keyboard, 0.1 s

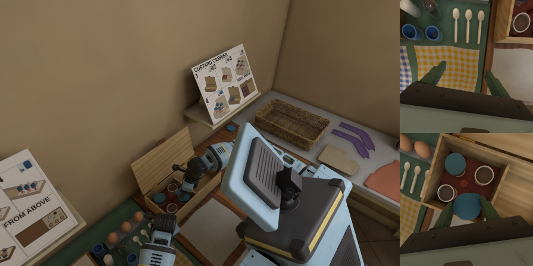R -87 1019 751, -36 93 6, 14 0 99, 59. L -145 992 485, -13 98 17, 79 0 62, 91. Base. Camera 1141, 0 65 76, 100 0 0

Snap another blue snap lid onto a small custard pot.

R> a9 f1 s9 x10
